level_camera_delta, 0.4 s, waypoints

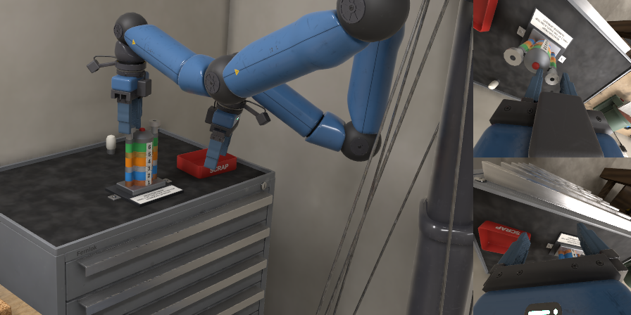R -10 607 1648, -19 98 3, -22 -1 -98, 94. L -214 533 1619, 0 100 0, -34 0 -94, 37. Base. Camera 705, 2 35 94, 100 -6 0

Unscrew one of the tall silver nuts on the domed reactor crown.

R500500500500500500500 L500500500500500500479 B500500500
